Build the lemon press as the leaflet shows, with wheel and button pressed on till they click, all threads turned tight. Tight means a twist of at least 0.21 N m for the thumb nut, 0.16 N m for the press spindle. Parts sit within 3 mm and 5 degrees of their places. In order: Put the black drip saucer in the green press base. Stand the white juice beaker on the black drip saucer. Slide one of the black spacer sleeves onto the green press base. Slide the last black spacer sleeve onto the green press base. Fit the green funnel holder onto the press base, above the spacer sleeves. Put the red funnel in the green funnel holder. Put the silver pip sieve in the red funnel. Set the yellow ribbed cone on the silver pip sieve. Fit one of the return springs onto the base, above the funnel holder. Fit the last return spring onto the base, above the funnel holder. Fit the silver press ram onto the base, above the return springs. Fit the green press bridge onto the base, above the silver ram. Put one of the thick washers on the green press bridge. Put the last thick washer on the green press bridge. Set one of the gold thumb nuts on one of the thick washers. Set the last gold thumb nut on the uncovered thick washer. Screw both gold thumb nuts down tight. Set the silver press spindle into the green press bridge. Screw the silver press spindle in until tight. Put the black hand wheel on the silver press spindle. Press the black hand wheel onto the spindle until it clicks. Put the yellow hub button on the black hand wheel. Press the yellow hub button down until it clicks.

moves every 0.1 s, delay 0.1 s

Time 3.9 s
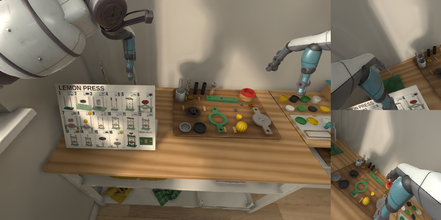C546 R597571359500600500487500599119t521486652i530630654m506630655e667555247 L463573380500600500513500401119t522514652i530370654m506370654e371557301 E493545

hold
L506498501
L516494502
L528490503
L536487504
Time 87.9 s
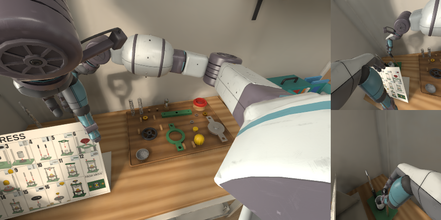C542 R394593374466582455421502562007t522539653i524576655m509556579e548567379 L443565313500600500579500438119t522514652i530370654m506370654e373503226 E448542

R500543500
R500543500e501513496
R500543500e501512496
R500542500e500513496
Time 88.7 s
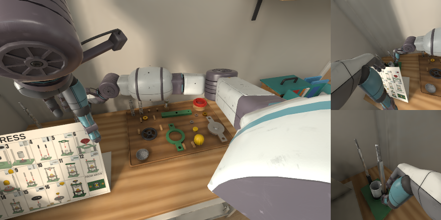C542 R394630374466582454421502562007t522539653i524576655m509556579e549580376 L443566313500600500579500438119t522514652i530370654m506370654e373504226 E448542

R501513500t503513496i502487496
R500506500t501504499i501496499
Rt500499500i500501500
hold
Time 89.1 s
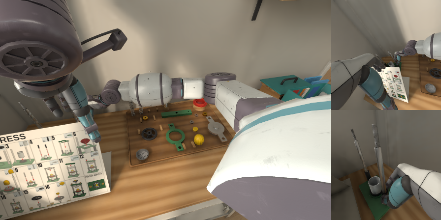C542 R394637374466582455421502562007t522538653i524576655m509556579e548583375 L443566313500600500579500438119t522514652i530370654m506370654e373504226 E448542

Rt500499500
Ri500500499
Rt500497500i500502500
Rt500493500i499508500m500499504
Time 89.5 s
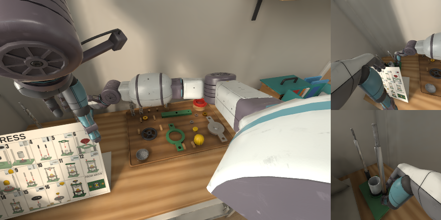C542 R394637374466582455421502562010t522536653i524578655m509556579e548583375 L443566313500600500579500438119t522514652i530370654m506370654e373504226 E448542

Rt500492500i498510500m500498508
Rt500495500i499506500m500498509
Ri499502500m499500508
Rm499501506
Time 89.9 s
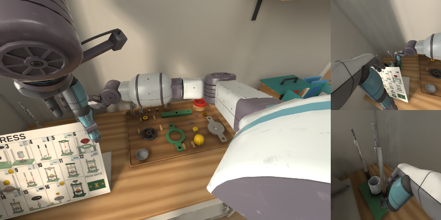C542 R394636374466582455421502562021t522529653i523587655m509553588e548583375 L443566313500600500579500438119t522514652i530370654m506370654e373504226 E448542

Rm500500503
Rm500501502
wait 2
R505496506
R510492513
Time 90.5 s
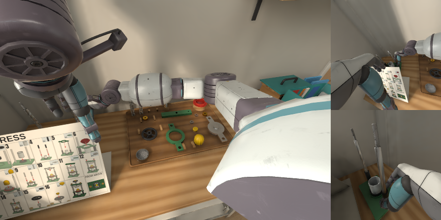C542 R394636374466582455421502562022t522528653i522587655m508554592e548583375 L443566313500600500579500438119t522514652i530370654m506370654e373504226 E448542

R517488520501499499500
R524487522502498498500e518484504
R536487519504495497500e527479503
R548489513506491496500e536478500
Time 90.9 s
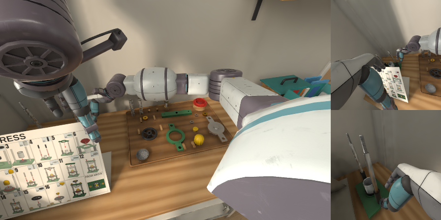C542 R401632382468584456421502561022t522529653i522587655m508555593e554578376 L443566313500600500579500438119t522514652i530370654m506370654e373503226 E448542

R557489508509488495500e542476498
R562492502511486493500t500498500i500502500e544475496
R563494498512485493500t499494500i499506500e545475493
R561495496513484494500t500491500i499509500e544474490
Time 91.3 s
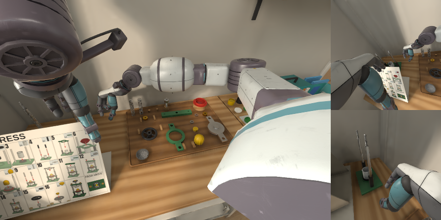C542 R425628386481591463412501548023t522528653i522588655m508555593e572568375 L443566312500600500579500438119t522514652i530370654m506370654e372504226 E448542

R560498494514483494500t500489500i499510500
R559499492514483495500t500489500i499510500
R559501490514483496500t500489500i500511500
R559502489514483496500t500489500i500511500
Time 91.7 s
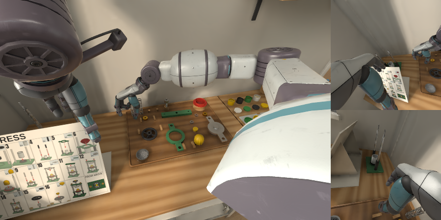C542 R452627384495598481403500526041t521516653i521600655m508555593e591557370 L443566313500600500579500438119t522514652i530370654m506370654e372504226 E448542

R560504488515483497500t500489500i500511500
R561506487515483499500t500489500i500510500
R562509486514484500500t500489500i500510500
R562513485513485500500t500489500i500510499e539461466
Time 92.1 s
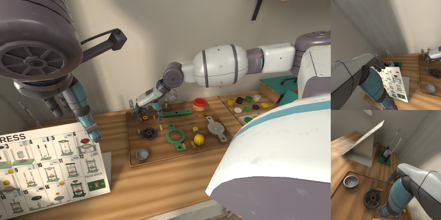C542 R478629380500600504400500501062t521502653i521614655m508555593e611541359 L443566313500600500579500438119t522514652i530370654m506370654e372504226 E448542

R558519487511487500500
R550524490509489501500
R536528493507491501500
R522529497505494501500
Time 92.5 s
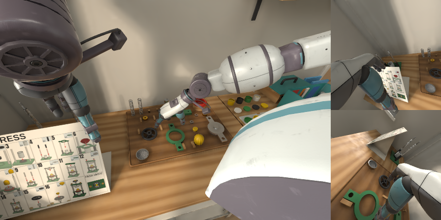C542 R503636376496598521402500481078t521491653i521624654m508555593e624526347 L443566313500600500579500438119t522514652i530370654m506370654e372504226 E448542

R511525499502497500500
R503519500501498499500
R500510500
R500503499500500500500
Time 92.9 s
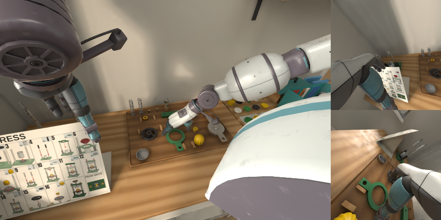C542 R509647375494596526403501475078t521491653i521624654m508555593e624526346 L443566313500600500579500438119t522514652i530370654m506370654e373503226 E448542

hold
hold
hold
R500500501
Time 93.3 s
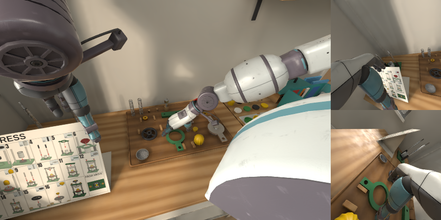C542 R509648375494596526403501475078t521491653i521624654m508555593e624526347 L443566313500600500579500438119t522514652i530370654m506370654e372503226 E448542

hold
hold
R500506500
R500512500
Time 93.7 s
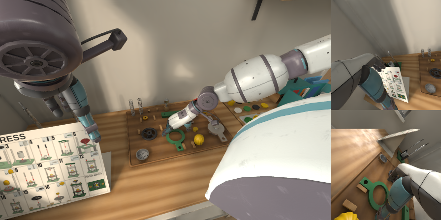C542 R509648375494596526403501475078t521491653i521624654m508555593e624526347 L443566313500600500579500438119t522514652i530370654m506370654e373503226 E448542

R500514500
R500513501t500503500i500496500
R500511500t500506500i500493500
R500508499t500509500i500491500
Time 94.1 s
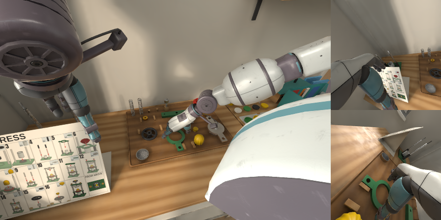C542 R509653375494596526403501475076t521492653i521623654m508555593e622529349 L443566313500600500579500438119t522514652i530370654m506370654e373503226 E448542

Rt500510500i500490500
Rt500511500i500498501
Rt501503501i501495501
Rt501508501i501489501m500500498
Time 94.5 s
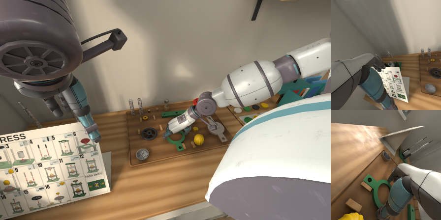C542 R509655375494596526403501475066t520500653i520616654m508555593e621530350 L443566313500600500579500438119t522514652i530370654m506370654e373504226 E448542

Rt501512501i502482501m500499496
Rt501515501i502482501
Rt501516501i502482501m500500496
R501502501m500500496
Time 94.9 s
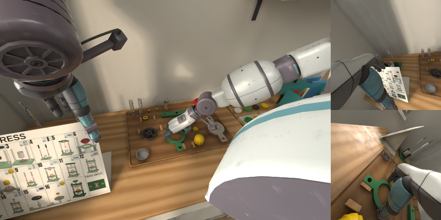C542 R509654375494596526403500475064t521500653i521615654m508554589e621530350 L443566313500600500579500438119t522514652i530370654m506370654e373504226 E448542

Rt501516501m500500496
Rm500500496
R500497500
R500489500m500500496
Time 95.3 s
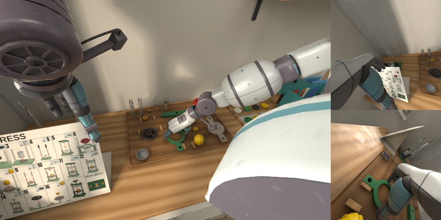C542 R509654375494596526403500475064t521500653i521615654m508554584e621530350 L443566313500600500579500438119t522514652i530370654m506370654e373504226 E448542

R497478500500499500500
R494470499500497500500m500501497e508493491
R485463498500494500500e507497493
R472459497500491500500e499506501
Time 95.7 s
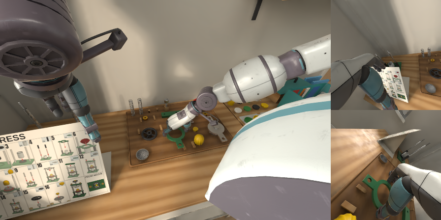C542 R508646375493596526404501473064t521500653i521614654m508555580e624527347 L443566313500600500579500438119t522514652i530370654m506370654e373503226 E448542

R461459496500488500500
R454459497500485500500
R451459497499483500500
R450459497499482500500
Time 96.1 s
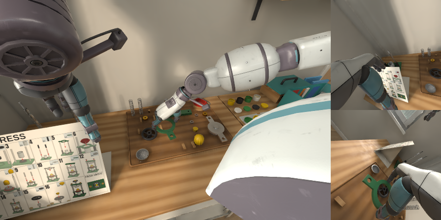C542 R492628373489596525410501456065t521500653i521614654m508555579e621531350 L443566313500600500579500438119t522514652i530370654m506370654e373503226 E448542

R449460497500481500500
R449460498500480500500
R449461499500479500500
R449461500500478500500
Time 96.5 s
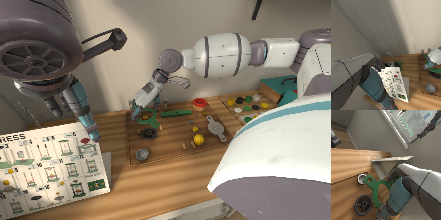C542 R470611372483596520426501433065t521500653i521614654m508555579e606544363 L443566313500600500579500438119t522514652i530370654m506370654e373503226 E448542

R449462500500478500500e436525529
R449462500500478500500e429518527
R448462499500478500500
R447464499500478500500
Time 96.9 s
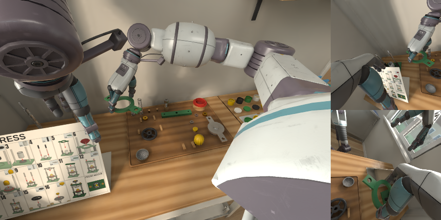C542 R448594371477596513453500412065t521500653i521614654m508555579e578555375 L443566313500600500579500438119t522514652i530370654m506370654e373503226 E448542

R445465500500479500500
R443468500500480499500e414496508
R441472499501480499500e414490502
R440475498501481500500e414489495
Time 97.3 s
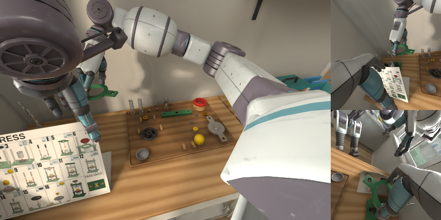C542 R425578370474597503484499401065t521500653i521614654m508555579e543558381 L443565312500600500579500438119t522514652i530370654m506370654e373503226 E448542

R438482497501482500500e415487489
R436487496501483500500e416484482
R438497495501485500500e422485477
R443505496502488500500e432486474
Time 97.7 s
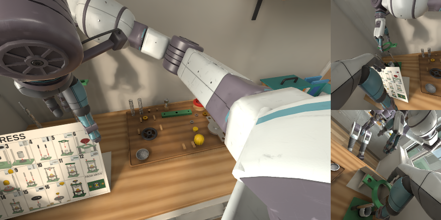C542 R398569369474597495513498401065t521500653i521614654m508555579e505552377 L443566313500600499579500438119t522514652i530370654m506370654e373503226 E448542

R455516497502491500500e447493476
R469522498502494501500e465500483
R483525500502497501500e482504491
R494522501501498500500
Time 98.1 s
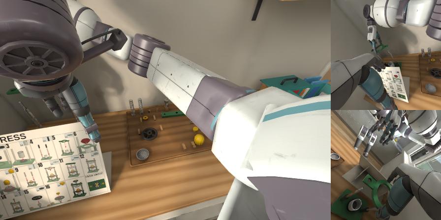C542 R380573367476597491528498404065t521500653i521614654m508555579e481549366 L443566313500600500579500438119t522514652i530370654m506370654e373504227 E448542

R500514502
hold
R500501500
hold
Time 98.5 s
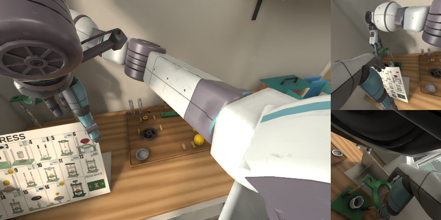C542 R377581366476597491531499405065t521500653i521614654m508555579e479551365 L443566313500600500579500438119t522514652i530370654m506370654e373503226 E448542

hold
hold
hold
R500501500501500501500
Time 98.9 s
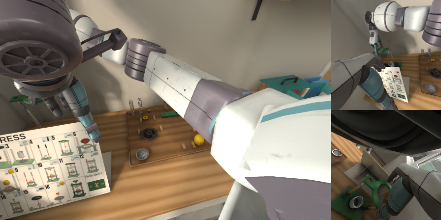C542 R376581366476597492531499405065t521500653i521614654m508555579e479551365 L443566313500600500579500438119t522514652i530370654m506370654e373503226 E448542

R500502500501500502500
hold
R501500501
R500504501
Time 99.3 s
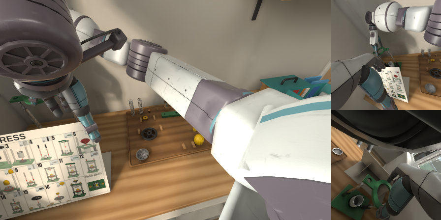C542 R376581367474596492531501405065t521500653i521614654m508555579e480552366 L443566313500600500579500438119t522514652i530370654m506370654e373503226 E448542

R500510500
R500514500
R501516501
R501517500
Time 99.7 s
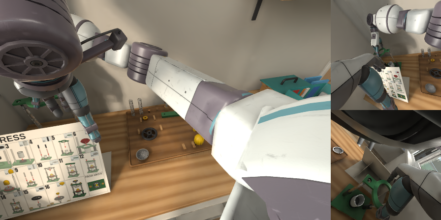C542 R376586367474596492531501405065t521500653i521614654m508555579e481554366 L443566313500600500579500438119t522514652i530370654m506370654e373503226 E448542

R500516500
R500513500
R500511499t501517501m500501499
R500507499
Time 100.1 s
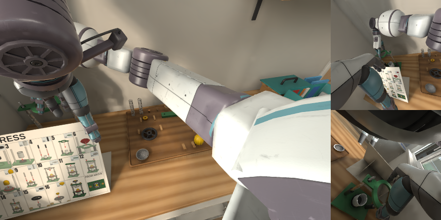C542 R376593367474596492531501405065t521500653i521614654m508555579e481558366 L443566313500600500579500438119t522514652i530370654m506370654e373503226 E448542

R500502500
hold
hold
hold
